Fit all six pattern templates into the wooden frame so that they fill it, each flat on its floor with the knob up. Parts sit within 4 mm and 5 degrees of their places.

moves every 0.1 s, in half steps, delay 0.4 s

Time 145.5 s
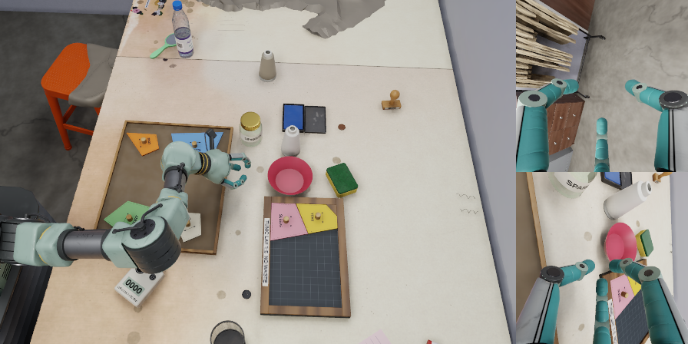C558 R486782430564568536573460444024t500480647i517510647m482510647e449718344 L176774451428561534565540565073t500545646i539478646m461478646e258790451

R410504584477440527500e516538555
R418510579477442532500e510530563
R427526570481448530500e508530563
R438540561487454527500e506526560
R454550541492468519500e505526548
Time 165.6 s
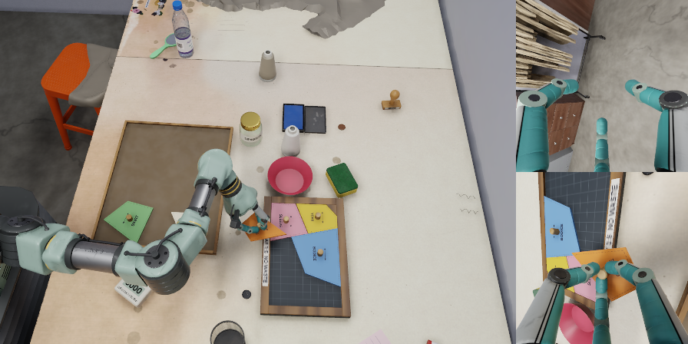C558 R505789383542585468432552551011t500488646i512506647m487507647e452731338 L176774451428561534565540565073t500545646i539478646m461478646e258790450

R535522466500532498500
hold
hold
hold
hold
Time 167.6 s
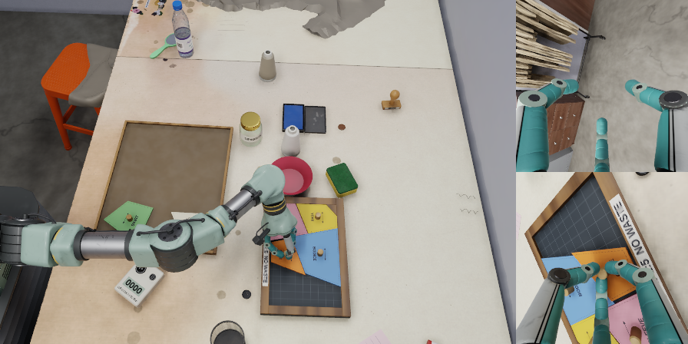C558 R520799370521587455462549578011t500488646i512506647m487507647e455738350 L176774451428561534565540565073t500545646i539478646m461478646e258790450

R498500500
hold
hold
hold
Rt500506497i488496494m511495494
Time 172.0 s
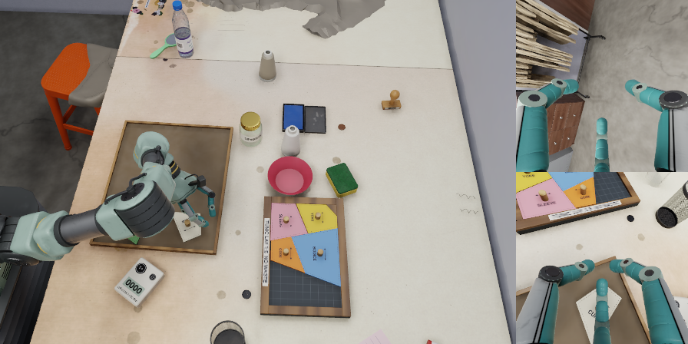C558 R463785391549575455427506432025t500479646i518510646m482511647e445706357 L176774451428561534565540565073t500545646i539478646m461478646e258790451

R471540507492482525500
R482530502
R490518499
R496504498500498502500
hold
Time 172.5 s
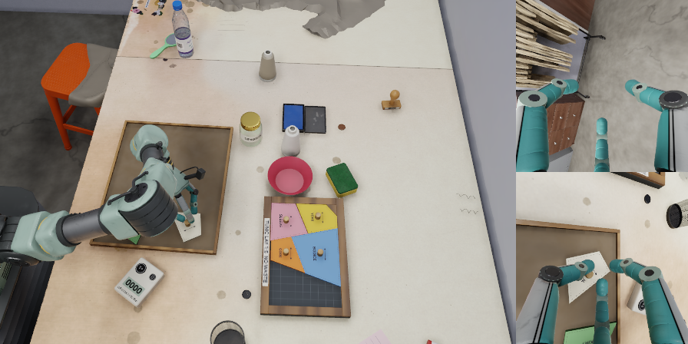C558 R452790395532584456448476418025t500479646i518510646m482511647e448711359 L176774451428561534565540565073t500545646i539478646m461478646e258790450

hold
hold
R498510498
R498524498
R498532498
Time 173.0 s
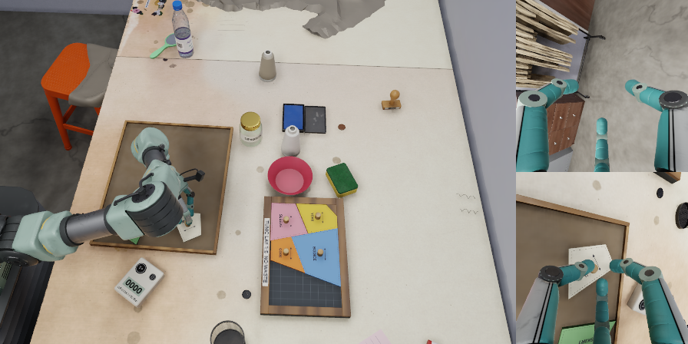C558 R451794395529585456452473417025t500479646i518510646m482511647e449713360 L176774451429561534565540565073t500545646i539478646m461478646e258790450

R500534498
R500526498
R500518498
R498510498
hold
hold
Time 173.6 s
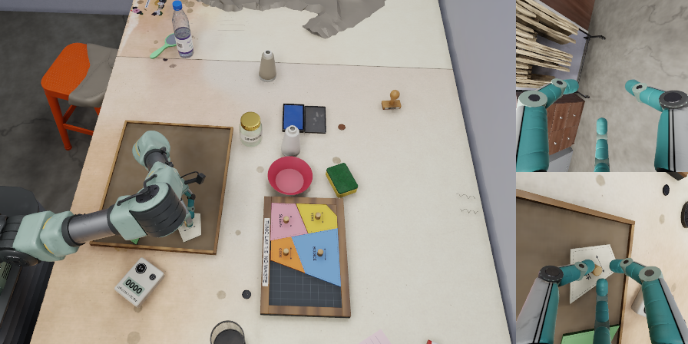C558 R451799395529585456452473417025t500479646i518510646m482511647e450716361 L176774451428561534565540565073t500545646i539478646m461478646e258790450

Rt500499501
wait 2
Rt500503501i496498500m504497500
Rt500504501
Rt500504500i496497500m504497500
Rt500505500i496497500m505497500
Rt500499500i496497500m500499500
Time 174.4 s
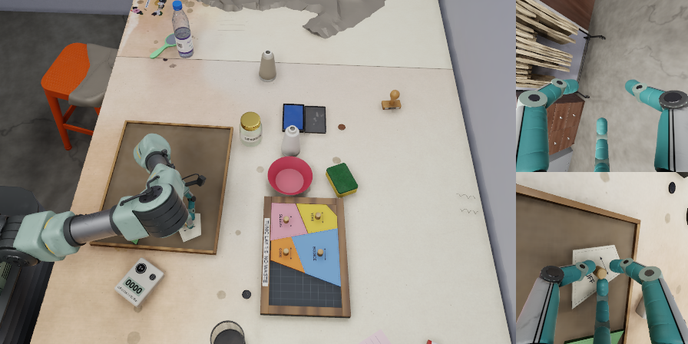C558 R451801395530585456452474417024t500481646i518510646m483511647e451717361 L176774451428561534565540565073t500545646i539478646m461478646e258790450

Rt500499500i496498500
Rt500503499i497498498m504496498
Rt500507497i493496495m509494495
Rt500511496i489494493m514491493
Rt500510495i488494493m514491492
R500486496i489494494
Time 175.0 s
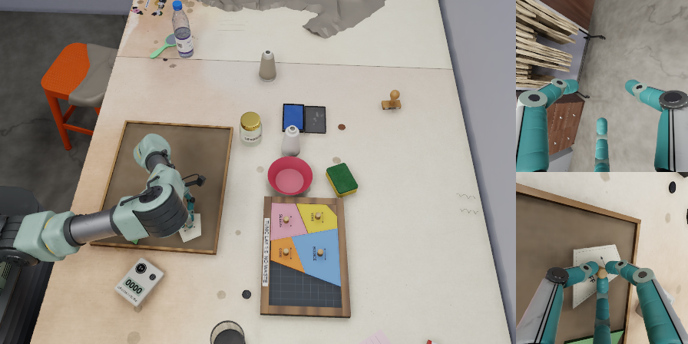C558 R451801395529585456452473417012t500486646i512506646m487508647e451718361 L176774451428561534565540565073t500545646i539478646m461478646e258790450

R500468496m513491493
R506442495500498500500
R516418494500494500500
R539408492500486500500t500508496i491495495m511492494
R569410487500476500500t500507497i493496496m509493495
R599428482500466500500
R620452478500458500500e478470442
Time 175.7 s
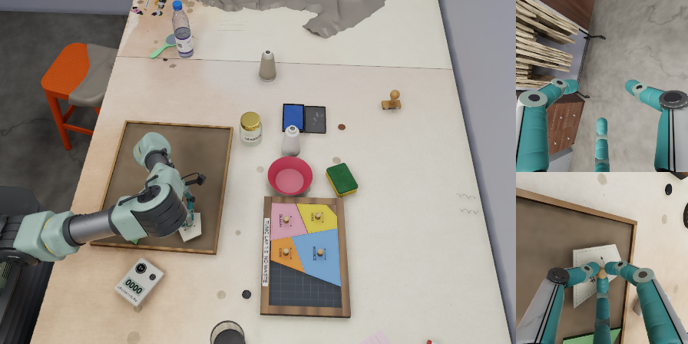C558 R451796395530585456452473416011t500487646i511506646m488508647e449713359 L176774451428561534565540565073t500545646i539478646m461478646e258790450

R634472474500454498500e488490445
R638486474500452498500
R634492474500454498500t500509496i491495495m511492494
R624494477500458498500t500510495i489494494m512491493
R606496479500464498500
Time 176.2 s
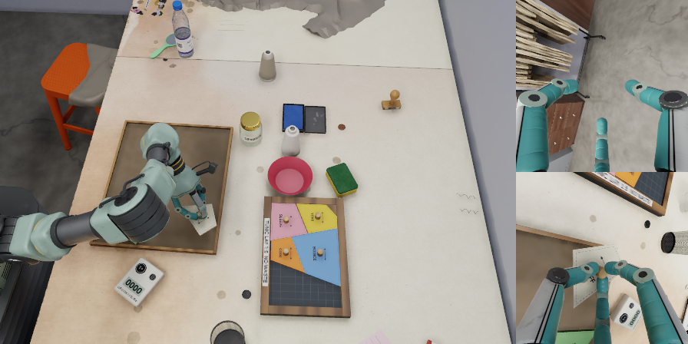C558 R467783393537585462468473409012t500487646i512506646m488508647e443703349 L176774451428561534565540565073t500545646i539478646m461478646e258790450

R587496483500470498500
R561496488500478498500m513491492
R535496492
hold
hold
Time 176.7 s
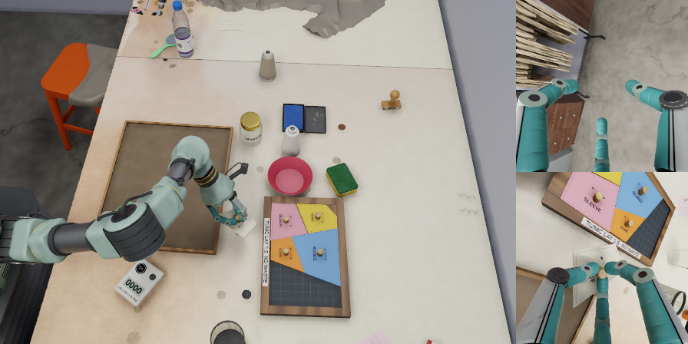C558 R492782389546585474495473404011t500487646i511506646m488508647e443705342 L176774451429561534565540565073t500545646i539478646m461478646e258790450

R500496498t500507497i493496497m509493495
hold
hold
B496500500
B485500500
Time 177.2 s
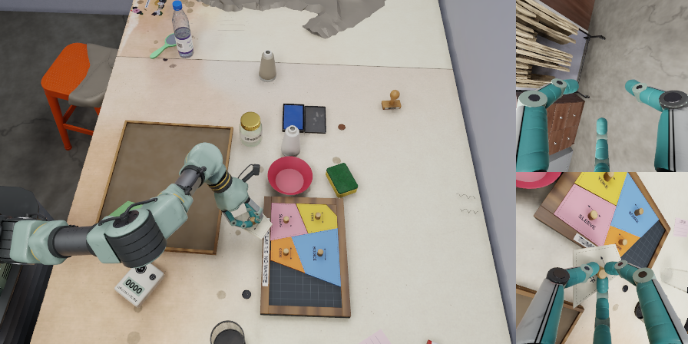C558 R498782388548585477502473404011t500487646i511506646m488508647e443706341 L176774451429561534565540565073t500545646i539478646m461478646e258790450

B469500501
B455499501
B445499501
B441499501
B444499502
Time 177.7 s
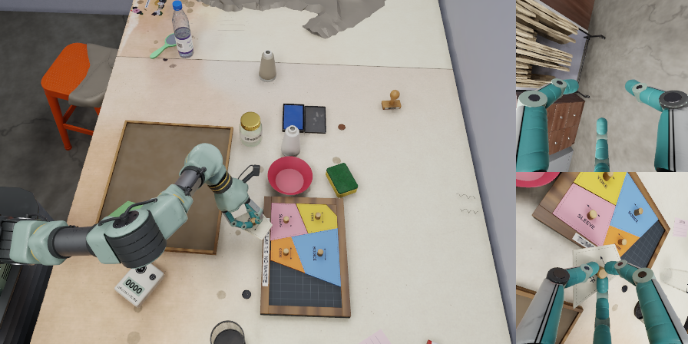C558 R498782385548584477502472404012t500486647i512506646m488508647e442706335 L176774448428561533565540565073t500545646i539478646m461478646e258790445

B452499501
B465499501
B481500500
hold
Rm508492495
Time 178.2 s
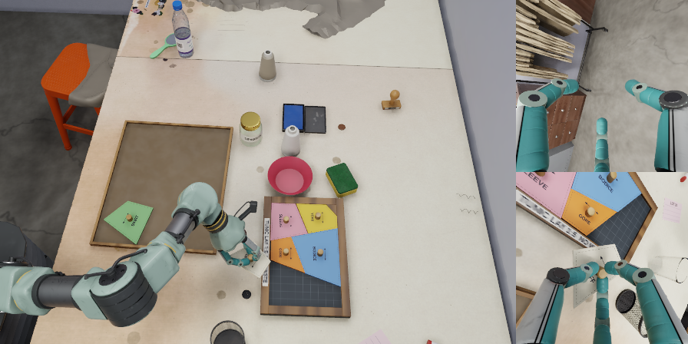C558 R496782356548585478502474404012t500486647i512506646m488508647e441706308 L173773417428561533564539566073t500545646i539478646m461478646e256791416

hold
hold
hold
hold
hold
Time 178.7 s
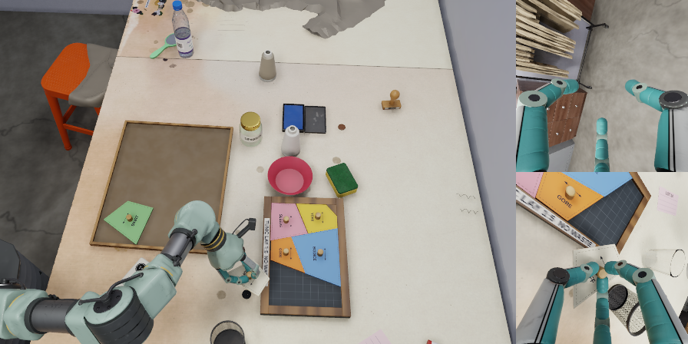C558 R495782351548585477502473404012t500486647i512506646m487508647e441706303 L173774412428561533564540565073t500545646i539478646m461478646e255791412

hold
hold
hold
R502496498
R518496494500494500500
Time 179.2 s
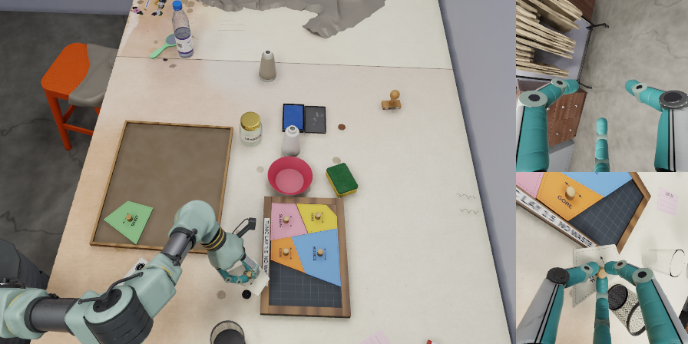C558 R495782350548585477502473404012t500486647i512506646m487507647e441706303 L173774411428561533564540566073t500545646i539478646m461478646e255790412

R539496490500486500500
R569498485500476502500
R593500481502468502500
R612504479502462502500
R626510475502458500500
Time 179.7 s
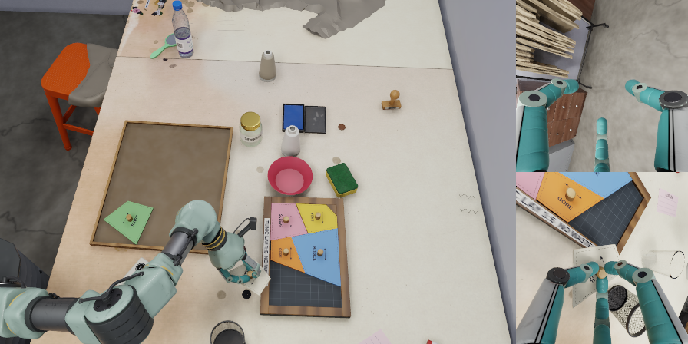C558 R497782350549585479504473404012t500486647i512506646m487507647e441706303 L173774412428561533564540565073t500545646i539478646m461478646e255790412

R634518474500456500500
R636524474500454498500t499509495i492496495m510493494
R626530475500456498500t499510495i491495495m511492494
R612534477500462496500t499511495i489494494m512491493
R589534481500470498500
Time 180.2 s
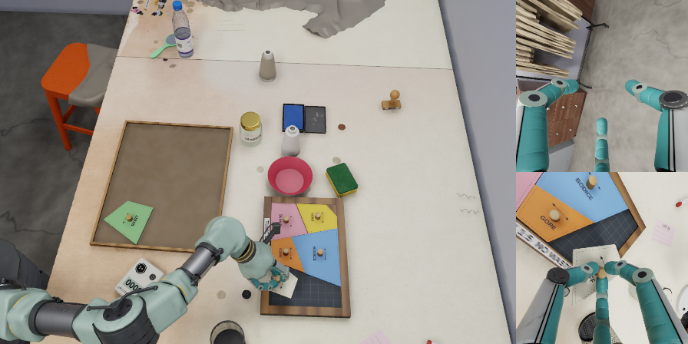C558 R518784346551586491528474407012t500486647i512506646m487507647e444714300 L173774412428561533564540565073t500545646i539478646m461478646e255790412

R567532485500476498500i490494494
R541522492
hold
hold
hold
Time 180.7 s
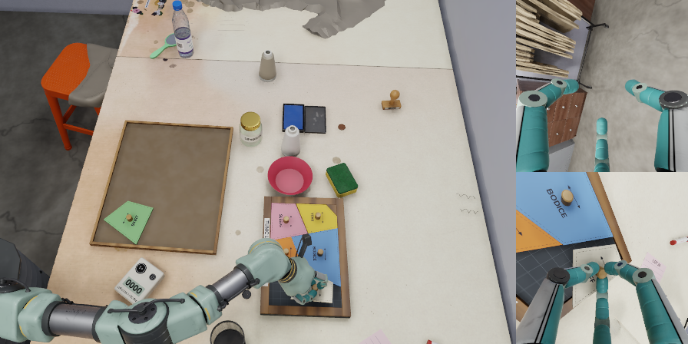C558 R539791343551586503549474417011t500487646i511506646m487508647e450728304 L173774412428561533564540565073t500545646i539478646m461478646e255790412

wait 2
R498502498
R498508498502500500500
R498516498
R498520498
R498520498
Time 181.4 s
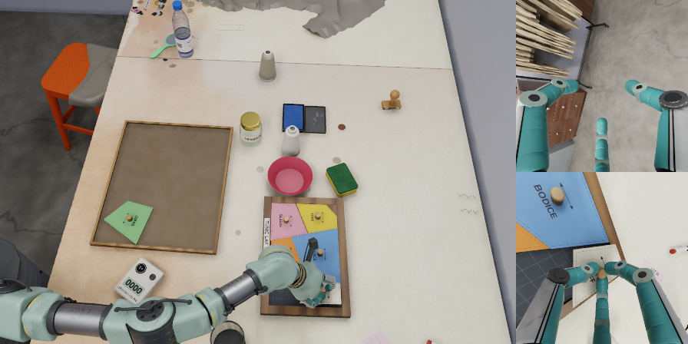C558 R542793342552585505552474419011t500487646i511506646m487508647e451731305 L173774412428561533564540565073t500545646i539478646m461478646e255790412

R498518496
R498514498
R498512498
R500508498
R502504496
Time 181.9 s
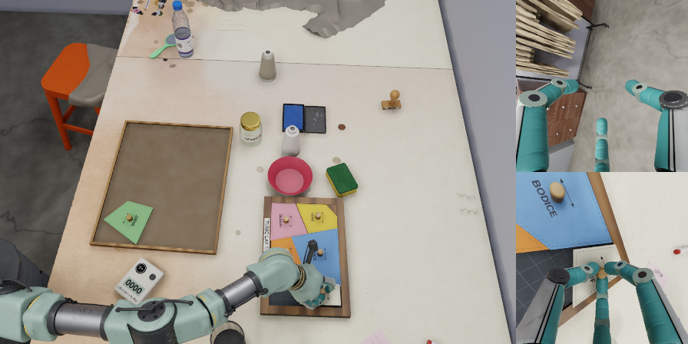C558 R542796342552585506552474418011t500487646i511506646m487508647e451733305 L173774412428561533564540565073t500545646i539478646m461478646e255790412

R506500495
R507500493
R506500495
R504500496
hold
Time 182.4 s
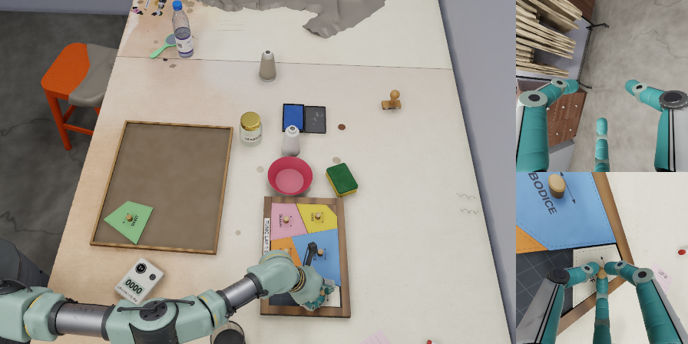C558 R543799342552585506552474418011t500487646i511506646m487508647e451734306 L173774412428561533564540565073t500545646i539478646m461478646e255790412

hold
Rt499511494i491495495
hold
hold
Rt500506498i495497498m506495497
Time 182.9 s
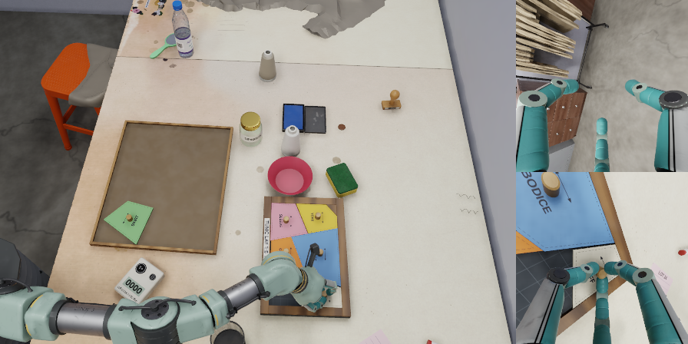C558 R544799342552585506552474418012t500486647i512506646m487508647e452735306 L173774412428561533564540565073t500545646i539478646m461478646e255790412

Rt500500501i499500500m500500501
Rt500499500i501501500m499501500
Rt500498500i502502500m498501500
Rt500497499i503502499m497502499
Rt500495500i505503500m495502500
Rt500494500m496502500
Rt500494500
Rm497501500
Rt500496501
hold
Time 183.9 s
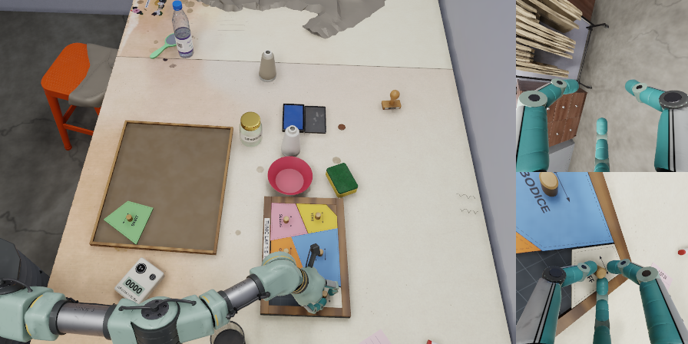C558 R544799341552585506552474418021t500482646i516509646m484510646e452735306 L173774412428561533564540565073t500545646i539478646m461478646e255790412

R498496500t500499501i497499499m502498499
R496484500t500503499i492496497m508495497
R496464500t500507497i488494494m512493494
R486438503500498504500t500499501i503502501m498501501e495484492
R465418510503496506500t500497502m494504503
R434420525507494511500m492505504
R403436536514490517500m496502502
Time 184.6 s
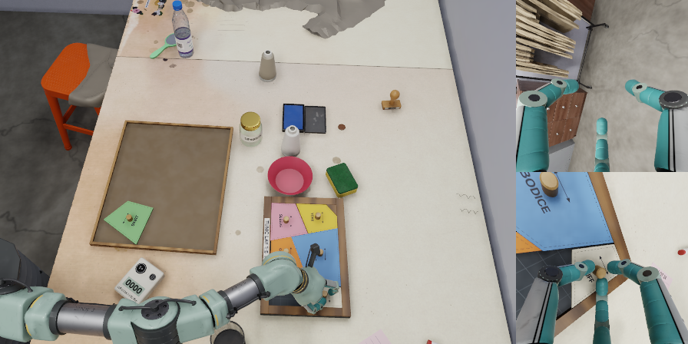C558 R544797342552585506552474418010t500483644i509506643m490506643e452734306 L173774412428561533564540565073t500545646i539478646m461478646e255791412

R378458547520486520500
R364476550528482521500
R356488551536480520500
R352496551544480520500
R353500553548478519500e464522399
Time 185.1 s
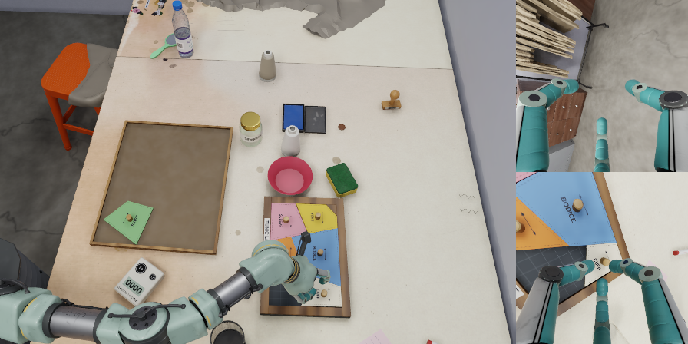C558 R532785347545588513557482420025t500480646i517510646m482510647e448725299 L173774412428561533564540566073t500545646i539478646m461478646e255790412

R353500553552478517500e466540403
R353500555552478517500e469552411
R353500555552478515500
R351500555548480515500
R353500555544480516500
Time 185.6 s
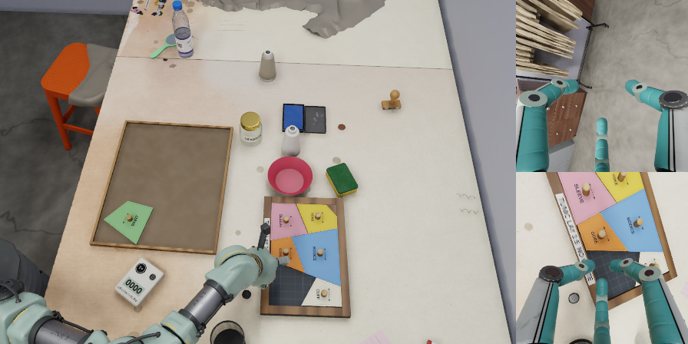C558 R505784358532585541568510427025t500479646i517510646m482510647e441724281 L173774411428561533564540566073t500545646i539478646m461478646e255791412

R353500557538480516500
R353498557530480519500e492538477
R353498559518480520500e504526498
R353496559506480521500
R355496559492480525500
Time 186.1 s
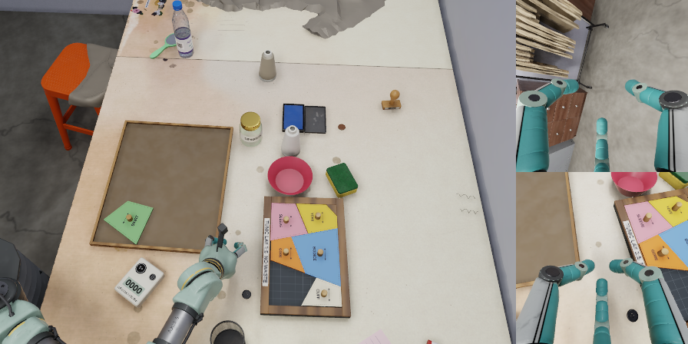C558 R477785370517571568574536444025t500479646i517510646m482510647e435733267 L173774412428561533564540565073t500545646i539478646m461478646e255791412

R355496561481478526500
R355496561469476529500
R355496561459476532500
R357498561453474535500e566510640
R358502563447474536500
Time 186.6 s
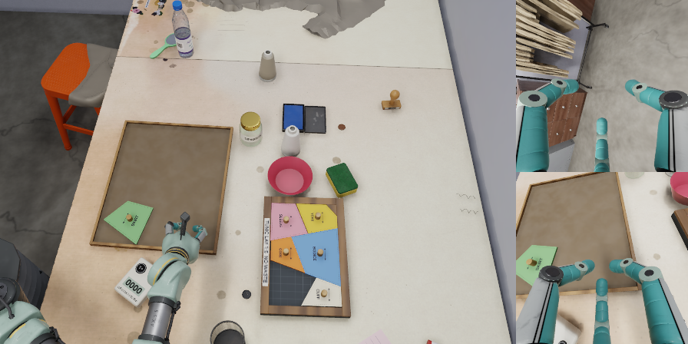C558 R449784382498569572574549455025t500479646i517510646m482510647e437734271 L173774412428561533564540565073t500545646i539478646m461478646e255791412

R367510558449474535500
R382524550457476531500
R407538538468482525500
R436546525482488516500
R461540514491494509500
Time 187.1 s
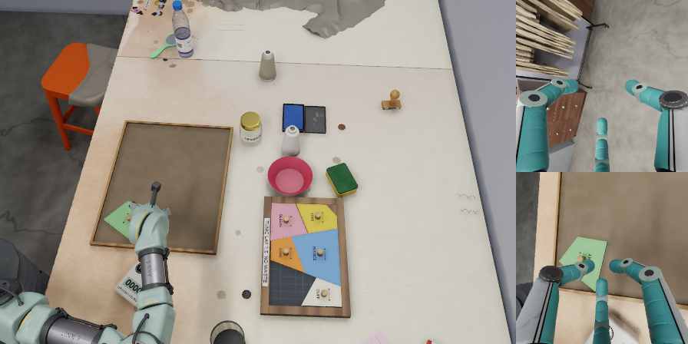C558 R422785394471584546571552452025t500479646i517510646m482510647e450735297 L173774412428561533564540565073t500545646i539478646m461478646e255790411

R480526504
hold
hold
hold
hold
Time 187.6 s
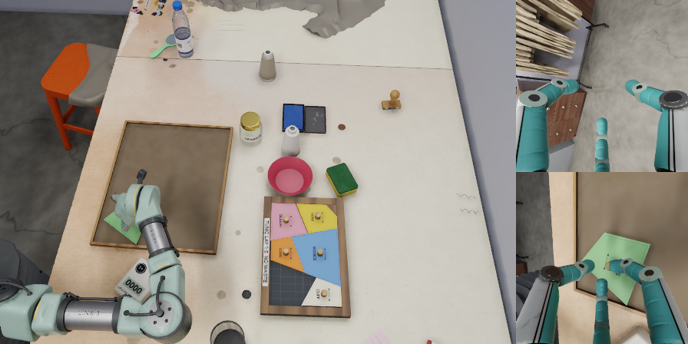C558 R409793399458585531569553450025t500479646i517510646m482510647e454744313 L173774412428561533564540565073t500545646i539478646m461478646e255790412

R498512500
R498524500
R498534500500500502500
R500532500
R500526498
R500518498
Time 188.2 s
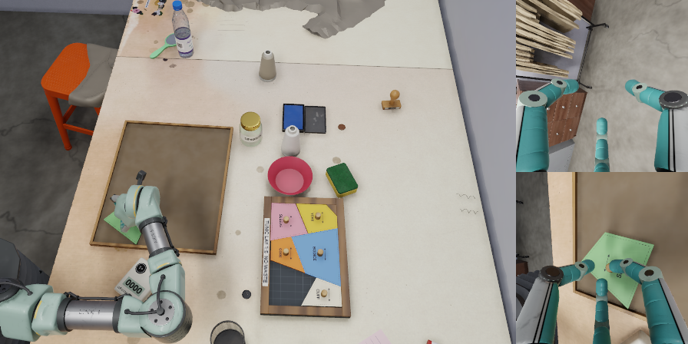C558 R409795399458585531569553450025t500479646i517510646m482510647e454744313 L173774412428561533564540566073t500545646i539478646m461478646e255790412

R498510498
hold
hold
Rm500501500
hold
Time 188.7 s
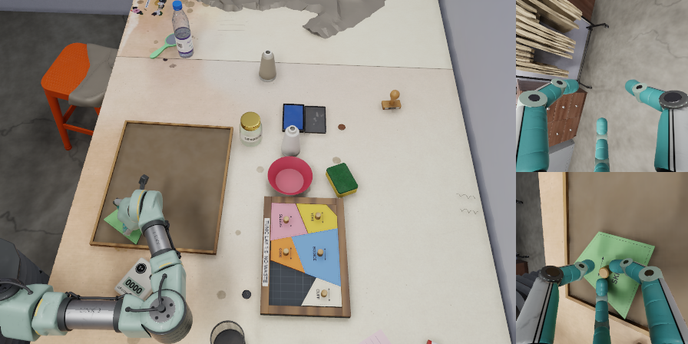C558 R409800399457585531568553450025t500479646i517510646m482510647e454744313 L173774412428561533564540565073t500545646i539478646m461478646e255790412

hold
Rt500505500i496498500m505498500
Rm504498500
Rt500505500m504498500
Rt500505500i496498500m504498500
Rt500505500i501501500m505498500
Rt500503500i501501500m500501500
Rt500503498i495498498m505498497
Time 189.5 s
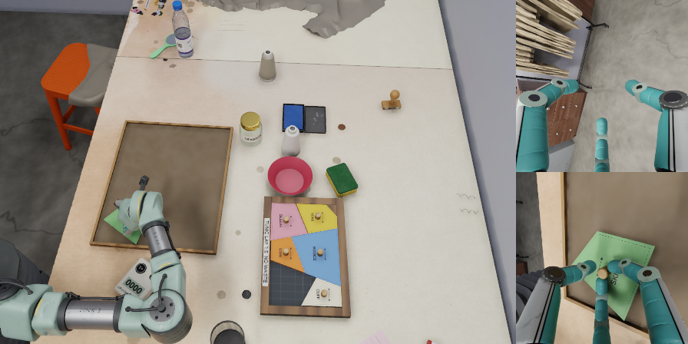C558 R409801399457585531568553450017t500484647i515508646m485508646e454744313 L173774412428561533564540565073t500545646i539478646m461478646e255790412

Rt500506496i489494495m509495494
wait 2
R500484498i491496496m509496496
R502464498500502500500t500506497
R515442490500512500500
R536430480500528500500m510495495
R559434468500546500500t500506497i490495495m511495495
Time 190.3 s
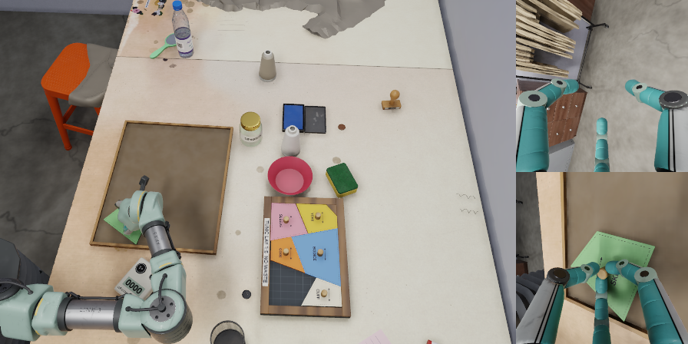C558 R409801399457585531568553450012t500487646i513507646m487506646e454744313 L173774412428561533564540565073t500545646i539478646m461478646e255790412

R578450460500562500500t500507497i489494494m512494494
R590466453500570500500t500508496i488494493m513494493e470446405
R598482452500576500500e466450407
R599490450500578500500i488494494e465460413
R599494450500578500500
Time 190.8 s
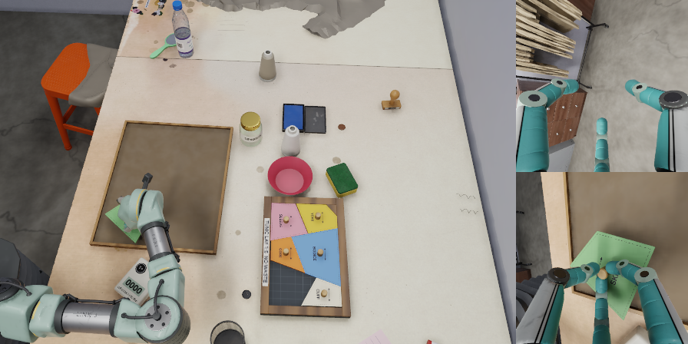C558 R415791397462585537560553440012t500488646i513507646m487506646e452737304 L173774412428561533564540565073t500545646i539478646m461478646e255790412

R599494450500578498500
R599496450500578498500
R600496452500578498500
R600496452500578500500
R600496452500578500500
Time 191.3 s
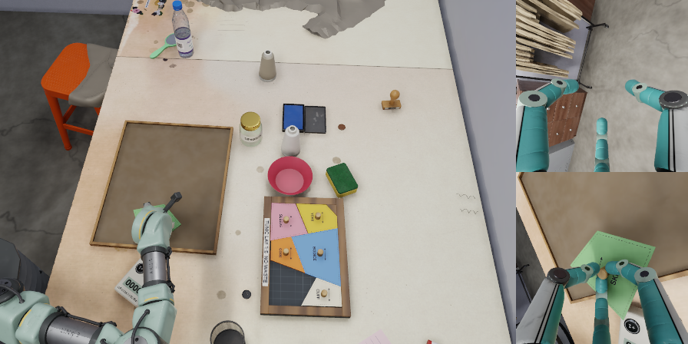C558 R434789388484585551524553419011t500488646i513507646m488506646e445729287 L173774412428561533564540565073t500545646i539478646m461478646e255790412

R600496452500578500500e486486481
R600496452500578498500
R600496454500578498500
R600496454500578498500
R600496456500580500500
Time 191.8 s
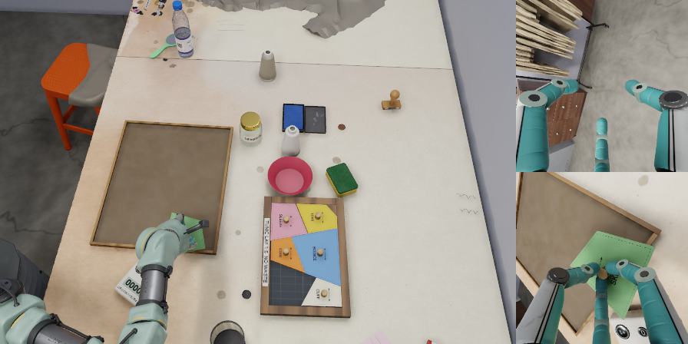C558 R454789379511585552481553417011t500488646i513507646m488506646e440723280 L173774412428561533564540565073t500545646i539478646m461478646e255790412

R600496456500580500500
R602496455500578498500
R602496455500578498500
R602496455500578498500
R602496455500578498500
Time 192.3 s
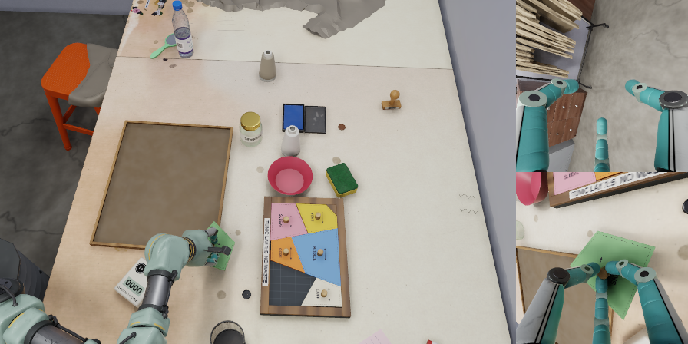C558 R474789370535585539442552437011t500488646i513507646m488506646e439722280 L173774412428561533564540565073t500545646i539478646m461478646e255791411

R602496455500578498500
R602496455500578498500
R602498455500578498500
R598500458500576498500
R590504461500570500500
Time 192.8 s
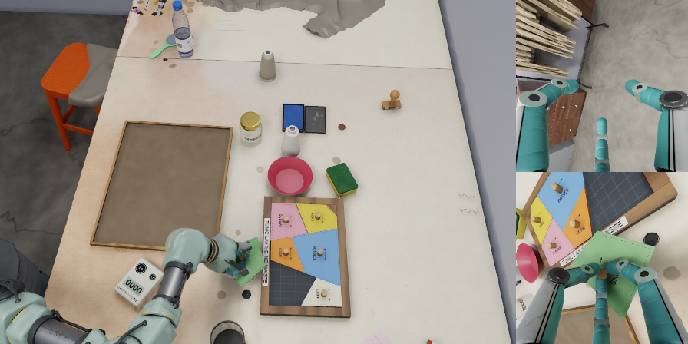C558 R495789361550585516419552474011t500488646i513507646m488506646e443722288 L173774412428561533564540565073t500545646i539478646m461478646e255790411

R577512466500560500500
R561520472500548500500
R542522480500534498500
R523514486500520498500
R509506493
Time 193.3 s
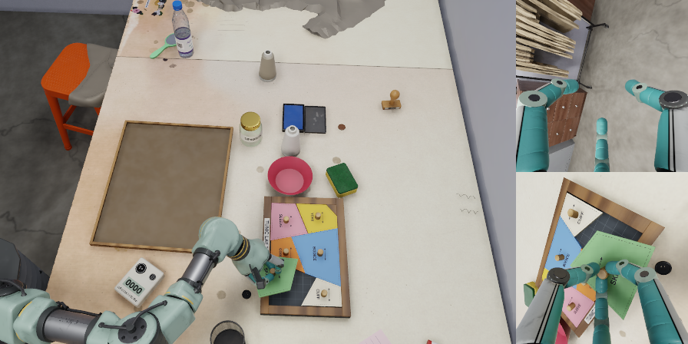C558 R514789352552585490416552516011t500488646i513507646m488506646e448726300 L173774412428561533564540565073t500545646i539478646m461478646e255790411

hold
Rt500507497i487495494m513495493
hold
hold
R498502498500498502500
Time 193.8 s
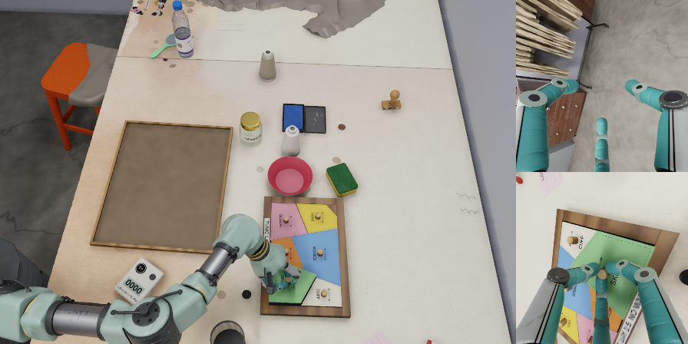C558 R521793349549585481421553531011t500488646i513507646m488506646e450729305 L173774412428561533564540565073t500545646i539478646m461478646e255790412

R498506498502496504500
R498514498
R498518498
R498520500
R498518500
